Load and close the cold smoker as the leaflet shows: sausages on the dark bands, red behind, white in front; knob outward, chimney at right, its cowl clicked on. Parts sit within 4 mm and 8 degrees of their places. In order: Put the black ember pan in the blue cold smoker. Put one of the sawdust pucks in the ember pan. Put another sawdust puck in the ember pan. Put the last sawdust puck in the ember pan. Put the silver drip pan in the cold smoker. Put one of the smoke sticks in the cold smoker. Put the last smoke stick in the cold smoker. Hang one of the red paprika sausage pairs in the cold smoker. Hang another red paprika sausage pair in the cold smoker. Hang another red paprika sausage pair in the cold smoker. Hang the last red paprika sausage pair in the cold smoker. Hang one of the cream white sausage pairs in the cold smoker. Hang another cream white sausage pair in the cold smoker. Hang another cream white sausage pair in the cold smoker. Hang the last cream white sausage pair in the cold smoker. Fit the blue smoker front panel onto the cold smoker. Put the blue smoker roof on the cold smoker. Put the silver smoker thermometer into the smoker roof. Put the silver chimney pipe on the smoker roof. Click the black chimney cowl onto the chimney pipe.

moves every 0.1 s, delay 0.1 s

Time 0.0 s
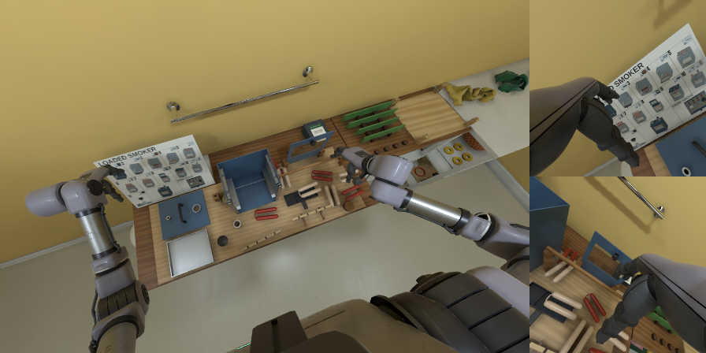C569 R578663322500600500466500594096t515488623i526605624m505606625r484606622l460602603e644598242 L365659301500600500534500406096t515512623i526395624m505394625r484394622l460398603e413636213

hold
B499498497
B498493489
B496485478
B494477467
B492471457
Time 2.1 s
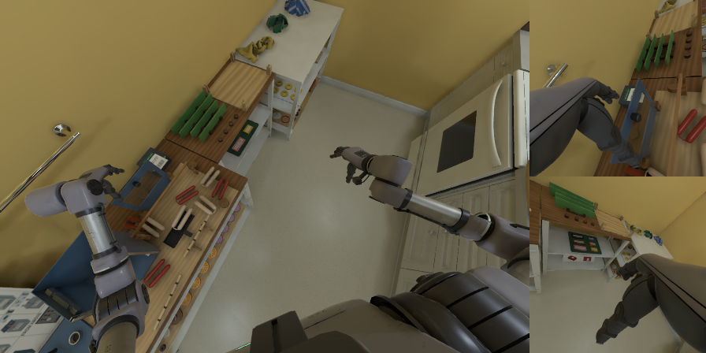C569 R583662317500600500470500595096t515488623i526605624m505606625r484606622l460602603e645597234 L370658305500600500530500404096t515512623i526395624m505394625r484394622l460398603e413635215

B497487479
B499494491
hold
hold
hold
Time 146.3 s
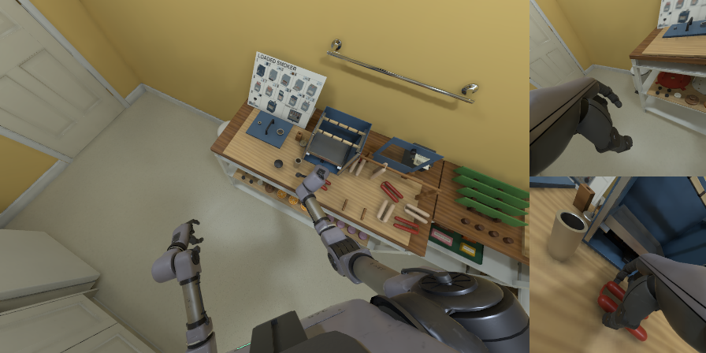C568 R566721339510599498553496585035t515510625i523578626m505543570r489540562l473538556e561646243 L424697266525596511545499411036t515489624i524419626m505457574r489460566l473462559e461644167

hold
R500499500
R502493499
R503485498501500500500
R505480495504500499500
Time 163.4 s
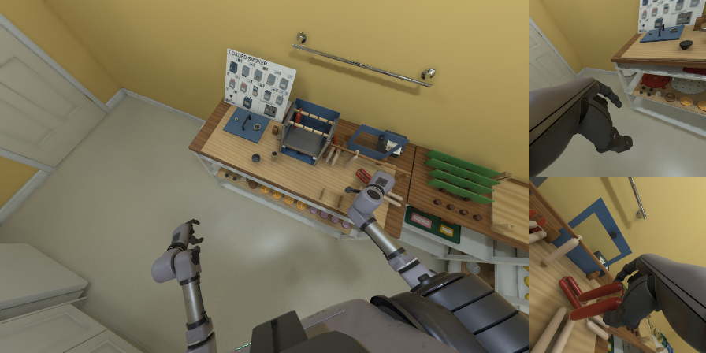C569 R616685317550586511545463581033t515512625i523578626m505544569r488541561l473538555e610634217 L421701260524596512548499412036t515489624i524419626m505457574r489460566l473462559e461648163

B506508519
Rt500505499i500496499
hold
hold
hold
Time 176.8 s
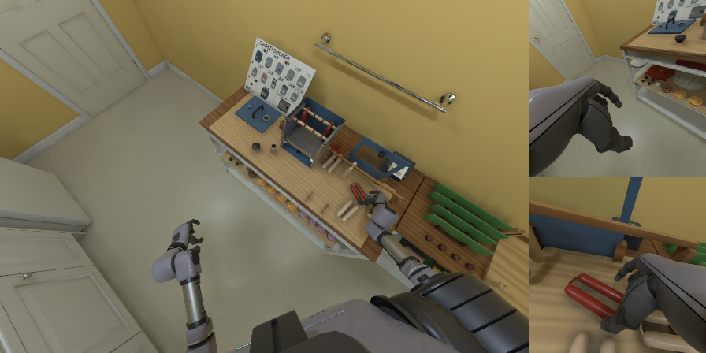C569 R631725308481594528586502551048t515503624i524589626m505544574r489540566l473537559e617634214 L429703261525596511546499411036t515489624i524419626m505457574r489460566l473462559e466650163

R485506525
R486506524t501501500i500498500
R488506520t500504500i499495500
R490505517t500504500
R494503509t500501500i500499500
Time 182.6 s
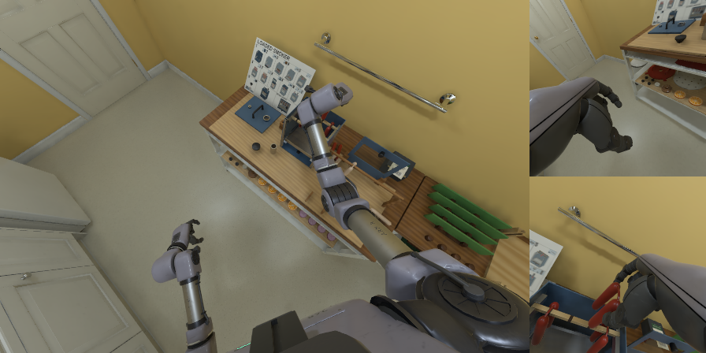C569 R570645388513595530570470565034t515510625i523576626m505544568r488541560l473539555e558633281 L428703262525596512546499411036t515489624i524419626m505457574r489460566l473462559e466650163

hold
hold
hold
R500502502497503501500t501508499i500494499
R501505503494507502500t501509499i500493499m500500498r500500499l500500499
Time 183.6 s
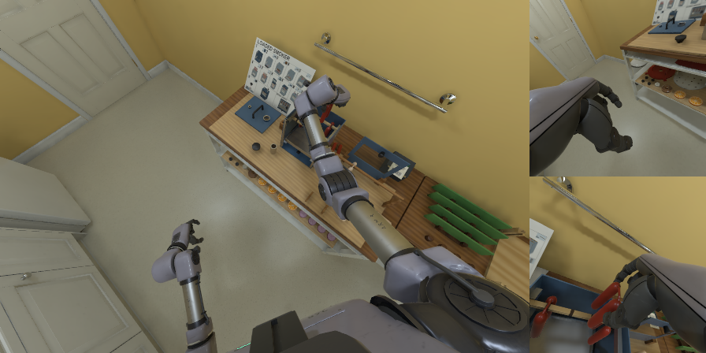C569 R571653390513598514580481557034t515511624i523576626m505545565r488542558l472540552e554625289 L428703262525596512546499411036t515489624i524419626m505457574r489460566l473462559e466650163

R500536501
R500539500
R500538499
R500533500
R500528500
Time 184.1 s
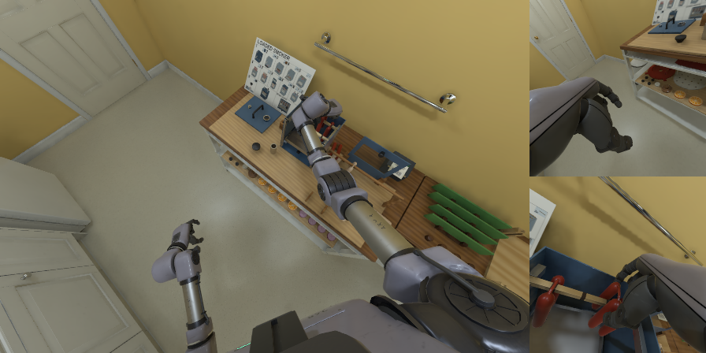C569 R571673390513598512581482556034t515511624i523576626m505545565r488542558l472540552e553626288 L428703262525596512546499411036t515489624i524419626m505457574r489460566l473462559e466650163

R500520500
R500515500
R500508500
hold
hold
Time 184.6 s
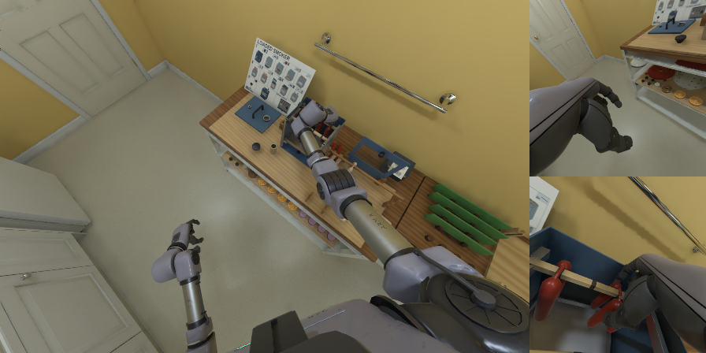C569 R569677390513598513581482556034t515511624i523576626m505545565r488542558l472540552e550624289 L426702262525596511545499411036t515489624i524419626m505457574r489460566l473462559e462649164

R501502499500501500500
R502502499
hold
hold
R501501500t501506500i499495499
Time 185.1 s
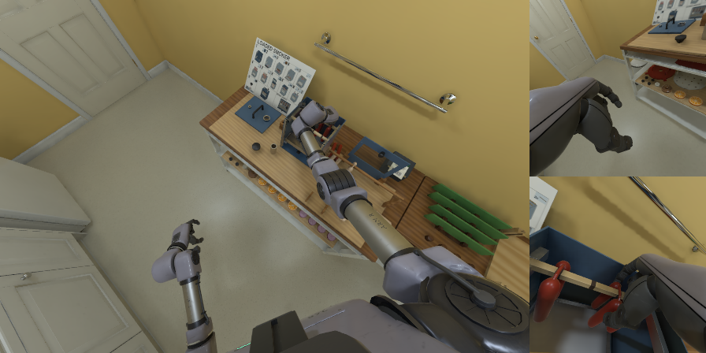C569 R571679390513598513581482555034t515511624i523576626m505545565r488542558l472540552e553625289 L428703262525596512546499411036t515489624i524419626m505457574r489460566l473462559e466650163

R500501500t501502500i500498500
Rt500499500i500501500
hold
Rt500499500i500501500
R500500500t500499500i500501500
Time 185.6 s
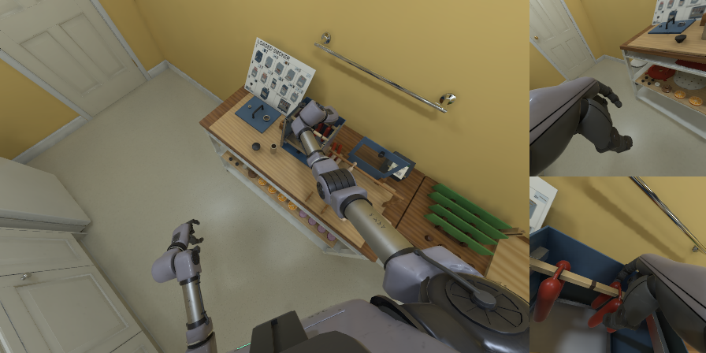C569 R571679390513598513581482555036t515509624i523577626m505545565r488542558l472540552e553625289 L428703262525596512546499411036t515489624i524419626m505457574r489460566l473462559e466650163

Rt500497500i500503500
Rt500496500i500505500
Rt500498500
Ri500505500
Rt500502500
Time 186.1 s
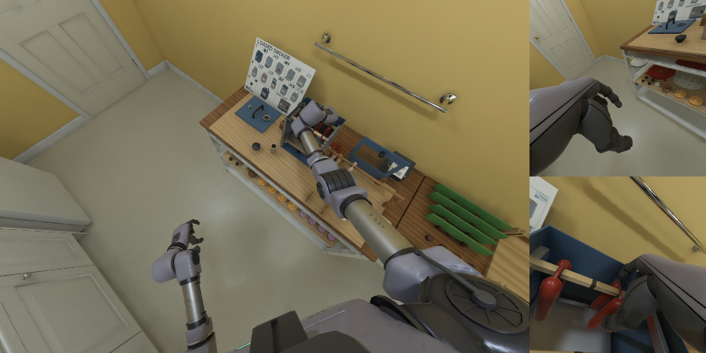C569 R571679390513598513581482556041t515506624i523579626m505545565r488542558l472540552e553625289 L428703262525596512546499411036t515489624i524419626m505457574r489460566l473462559e466650163

R501497500
R500488500i500505500
R500478499
R498470498
R496466496
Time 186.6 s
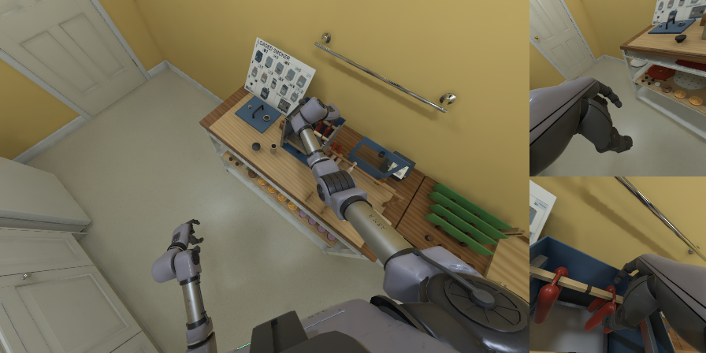C569 R571671389513598513581482555041t515508624i524583626m505545565r488542558l472540552e553626288 L428703262525596512546499411036t515489624i524419626m505457574r489460566l473462559e466650163

R492463492m500499502r500499502l500499502
R490464489t500501500m500499505r500499505l500499504
R491471489i500499500m500499507r500499506l500498505
R494481492m500500506r500499505l500499504
R497490496t500501500m500500504r500499503l500499503
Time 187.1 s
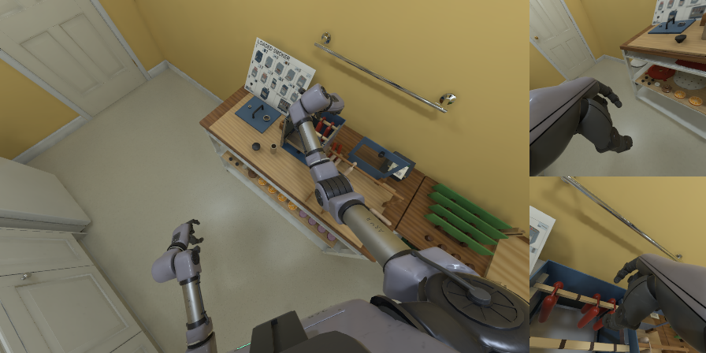C569 R567655385513598513581482555040t515509624i524584626m505543572r489540564l473538557e552629285 L428703262525596512546499411036t515489624i524419626m505457574r489460566l473462559e466650163

hold
Rr500500501
hold
B501501500
B506502500
B516505500
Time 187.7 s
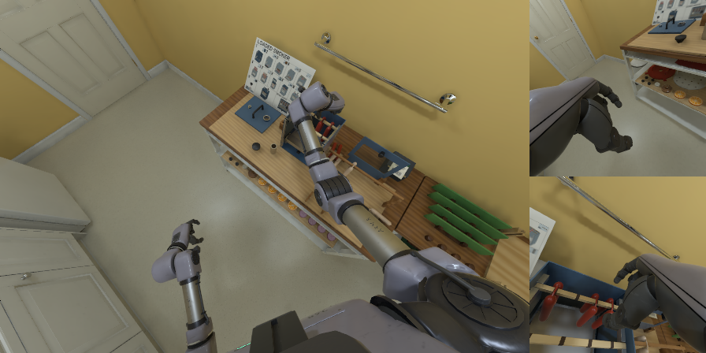C569 R566654385513598513581482556039t515509624i524583626m505543574r489540566l473537559e551629286 L428703262525596511546499411036t515489624i524419626m505457574r489460566l473462559e465650164

B528508500
B540511500
B548513500
B555516500
B560517500
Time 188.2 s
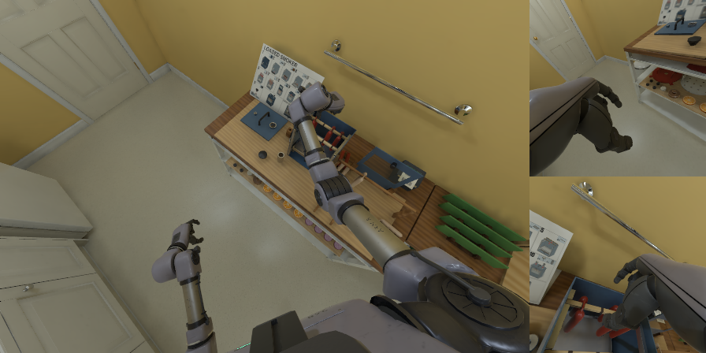C569 R562654389513598513582482555039t515509624i524583626m505543574r489540566l473537559e547628290 L423703268525596511545499411036t515489624i524419626m505457574r489460566l473462559e459650170

B563518500
B563518499
B561518499
B557516500
B550514500
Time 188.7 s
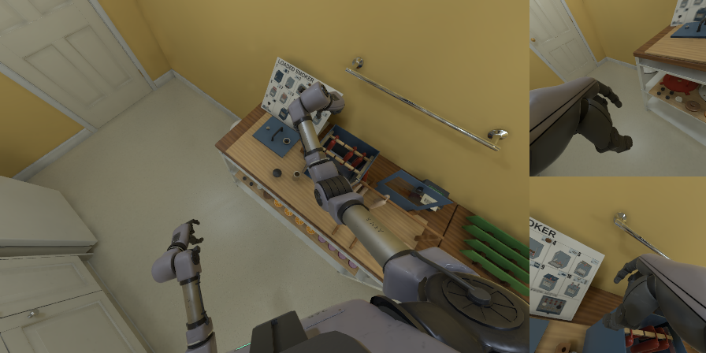C569 R565654386513598513582482555039t515509624i524583626m505543574r489540566l473537559e552629284 L426704264525596512545499411036t515489624i524419626m505457574r489460566l473462559e465651163

B541512500
B531509500
B520505500
B508502500
hold
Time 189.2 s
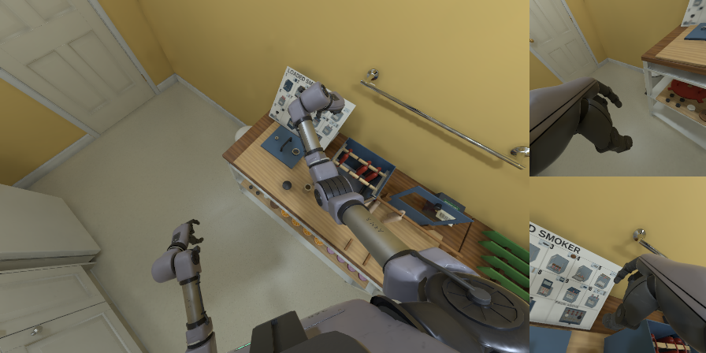C568 R567653392513598513582482555039t515509624i524583626m505543574r489540566l473537559e552628292 L428703270525596512546499411036t515489624i524419626m505457574r489460566l473462559e465650171

hold
hold
hold
hold
R509504494503503497500i500499500
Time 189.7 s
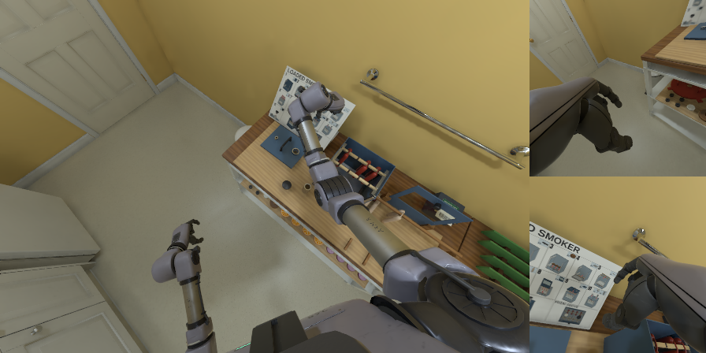C569 R567651387513598513582482555039t515509624i524583626m505543574r489540566l473537559e552626288 L428701265525596511545499411036t515489624i524419626m505457574r489460566l473462559e465647166

R519509486506507493500t500504500i499495500
R530513477509510489500t500507500i499492500
R536512473512511486500t500510500i499490500
R537509469514510484500t500510500
R535506466516509483500t500508500i499495500
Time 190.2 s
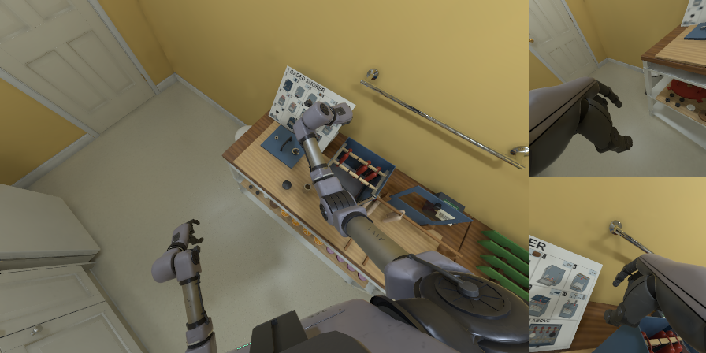C569 R581655377532591524583460538026t515518624i523574626m505543574r489540566l473537559e557634279 L428701265525596511545499411036t515489624i524419626m505457574r489460566l473462559e465647166

R530503466516507483500t500501500i499495499
R525500468516504483500t501514497i498481495m500500498r500500498l500500499
R520498471514501484500t500501500i500499500m500500501r500500501l500500501
R516497473512499485500t500504499i500498500m500500501r500500501l500500501
R513498474510498485500t500495501i501508502
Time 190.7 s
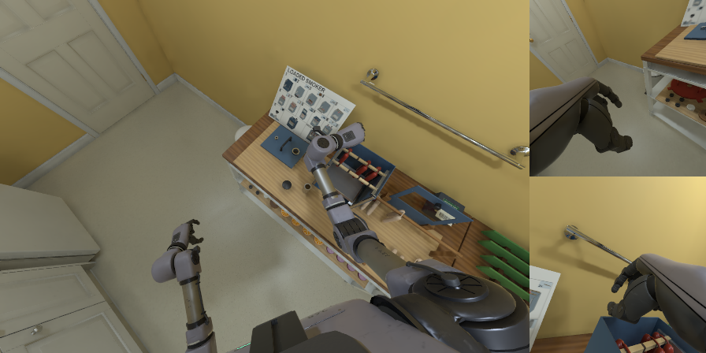C569 R596655361559568544569430517010t515527623i522563624m505543574r489540566l473537559e569645259 L428701265525596511545499411036t515489624i524419626m505457574r489460566l473462559e465647166

R512501473509496485500
R509502473509494484500
R507502471509491483500
R503502469508489483500
R500504468507487483500
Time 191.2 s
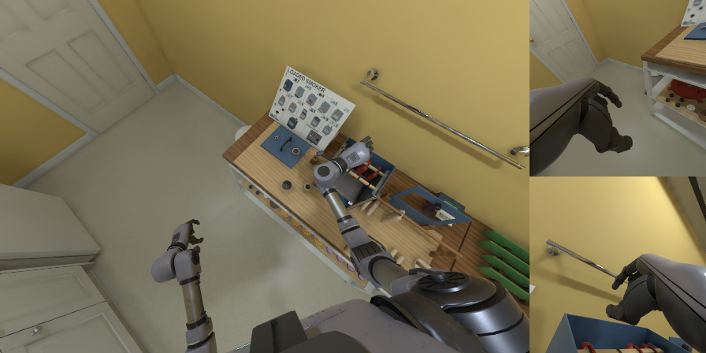C569 R601654345568537563541409509016t515524624i522568625m505543574r489540566l473537560e584648237 L428701265525596511545499411036t515489624i524419626m505457574r489460566l473462559e465647166

R495505467506484484500
R492507466505482485500
R490509467503482487500
R488509469502482489500
R488509472501483491500
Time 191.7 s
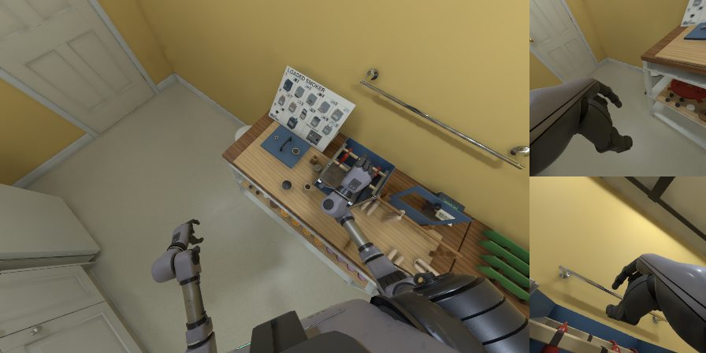C569 R597656330554517582516402510016t515524624i522568625m505543574r489540566l473537560e596644221 L428701265525596511545499411036t515489624i524419626m505457574r489460566l473462559e465647166

R488511473499484492500
R490517472496485492500
R493524469493485492500
R501532468489488492500
R509538467486492491500
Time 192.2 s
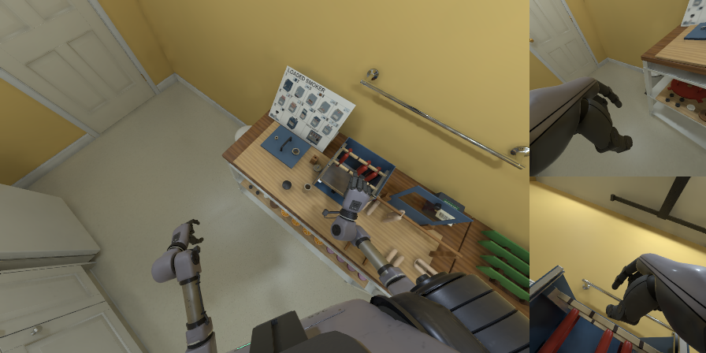C569 R591666314531517593497402518016t515524624i522568625m505543574r489540566l473537560e606637208 L428701265525596511545499411036t515489624i524419626m505457574r489460566l473462559e465647166

R514538469486495491500
R516535471486497492500
R517531473487499492500
R518529472487499492500
R518527472488499492500
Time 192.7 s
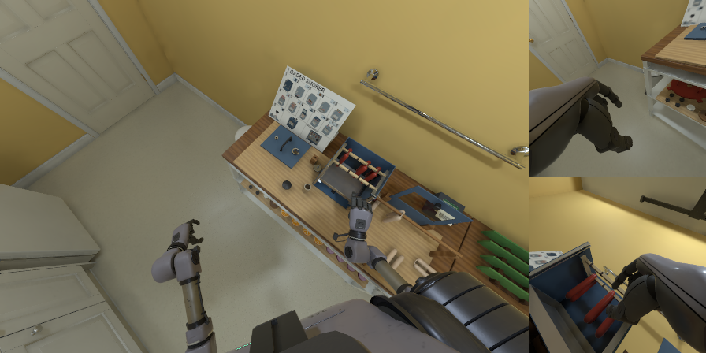C569 R599687296530537588479413544016t515524624i522568625m505543574r489540566l473537560e614628198 L428701265525596511545499411036t515489624i524419626m505457574r489460566l473462559e465647166

R518525473488499492500
R520524473488499492500
R523521475488498491500
R527518483488497490500
R531515492489496488500
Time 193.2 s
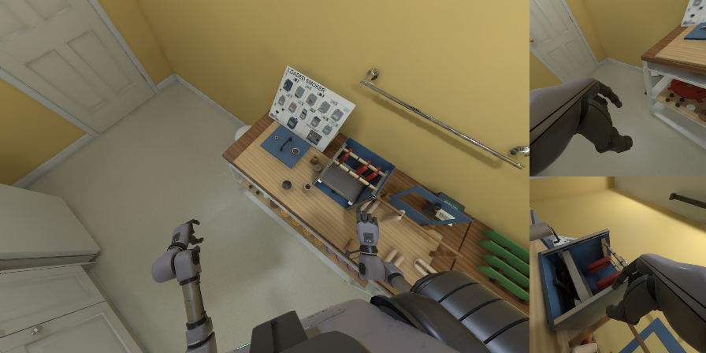C569 R610698284533549581465427558016t515524624i522568625m505543574r489540566l473537560e617624195 L428701265525596511545499411036t515489624i524419626m505457574r489460566l473462559e465647166

R534512503489496486500
R535510511489496485500
R535513513487497485500
R534515512486499485500
R526513508488501489500
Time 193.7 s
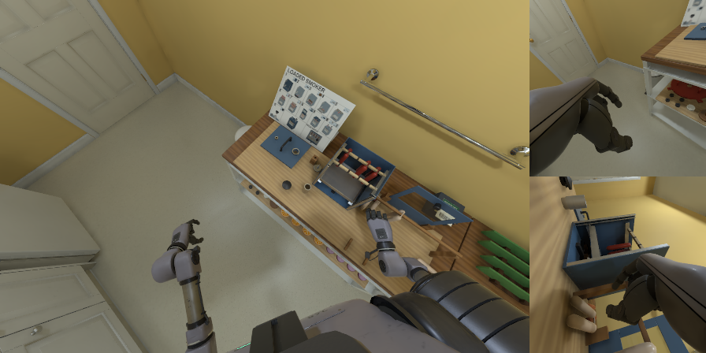C569 R630707287543556571443456570016t515524624i522568625m505543574r489540566l473537560e628617204 L428701265525596511545499411036t515489624i524419626m505457574r489460566l473462559e465647166

R517509505491502493500
R509505502
hold
hold
hold
hold
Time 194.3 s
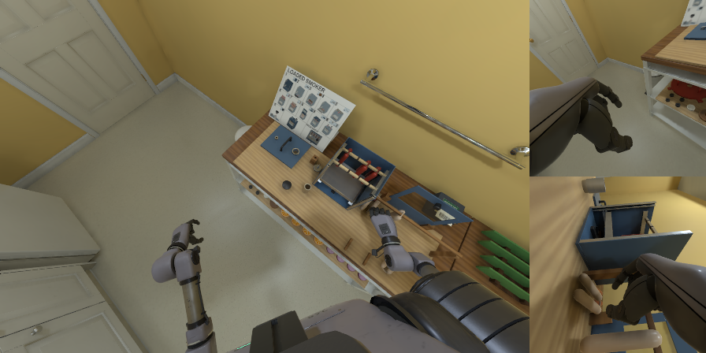C569 R635709288548558565442465574016t515524624i522568625m505543574r489540566l473537560e630616206 L428701265525596511545499411036t515489624i524419626m505457574r489460566l473462559e465647166

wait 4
R501501499
hold
hold
hold
R502507503
R504514506
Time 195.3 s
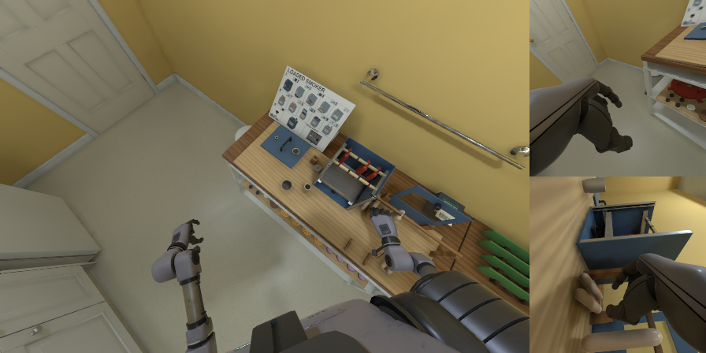C569 R636710288548558565442465574016t515524624i522568625m505543574r489540566l473537560e629617207 L428701265525596511545499411036t515489624i524419626m505457574r489460566l473462559e465647166

R505518508
R505518508
R505518507
R505517506
R505516506
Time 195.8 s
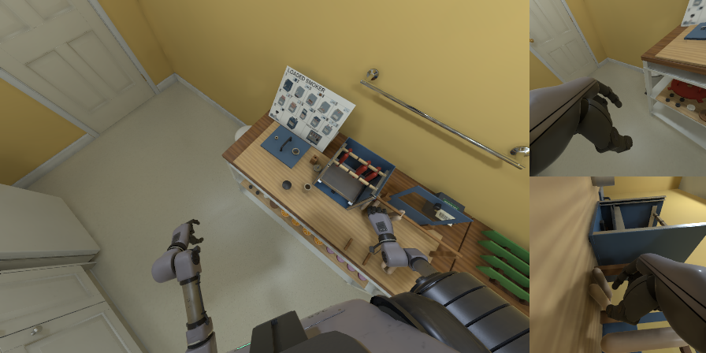C569 R638719292548558566442465573016t515524624i522568625m505543574r489540566l473537560e623626214 L428701265525596511546499411036t515489624i524419626m505457574r489460566l473462559e465647166

R504515506
R503509504
hold
R501500500
hold
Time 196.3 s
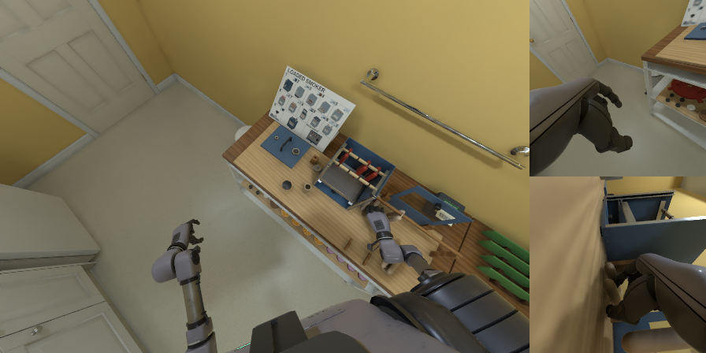C569 R640724294548558566442465574017t515524624i522568625m505543574r489540566l473537560e620629218 L428701265525596511546499411036t515489624i524419626m505457574r489460566l473462559e465647166

hold
Rt500503500i500497500
Rt500504500i500496500
Rt500504500i500495500
Rt500504500i500495500
Rt500503500i500501500
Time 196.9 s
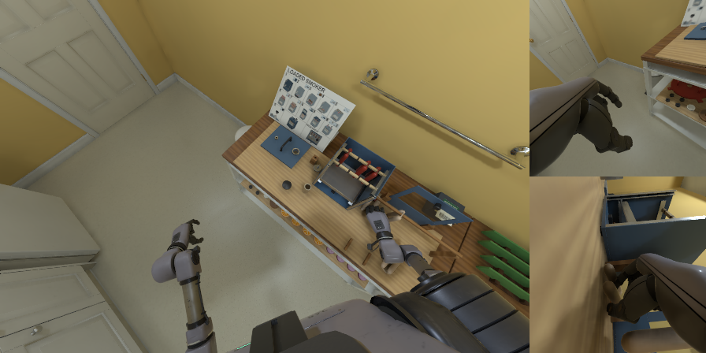C569 R640724294548558565442465574011t515528624i522565626m505543574r489540566l473537560e620629218 L428701265525596511545499411036t515489624i524419626m505457574r489460566l473462559e465647166

Rt500503500
Rt500503500
Rt500504500
Rt500504500
Rt499500500i500499500
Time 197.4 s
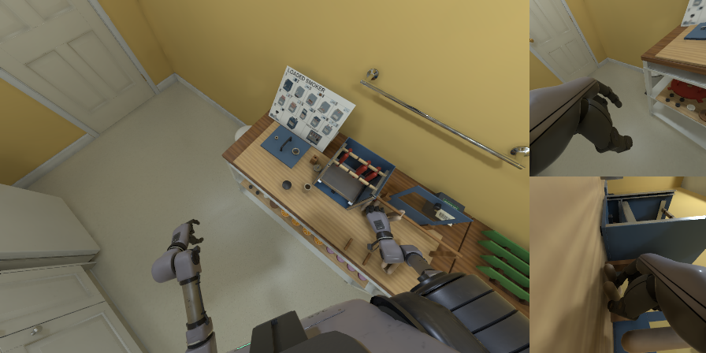C569 R640724294548558565442465574007t515533624i522566626m505543574r489540566l473537560e620629218 L428701265525596511545499411036t515489624i524419626m505457574r489460566l473462559e465647166

Rt500505498i499493498m500500499r500500499l500500499
Rt501511496i499487496m500500497r500500497l500500497
Rt502514495i499485495
Rm500500497r500500497l500500497
Rm500500497r500500497
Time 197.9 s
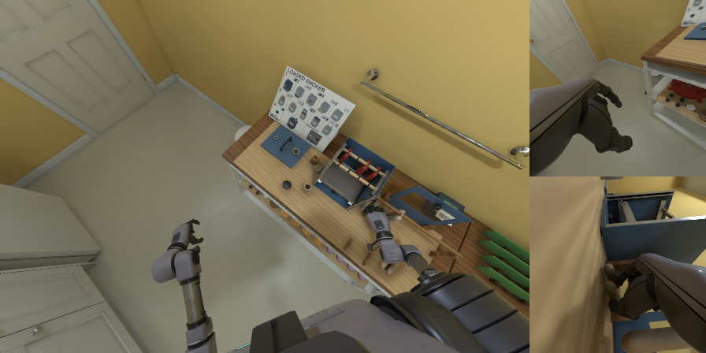C569 R640724294548558565442465574004t515534623i522564625m505543571r489540563l473537557e620629218 L428701265525596511545499411036t515489624i524419626m505457574r489460566l473462559e465647166

Rm500500497r500500497l500500498
R499499499500502500500m500500497r500500497l500500498
R497496498500505500500m500500497r500501497l500501498
R495495496500508500500
R493496495500510500500m500500497r500501498l500501498
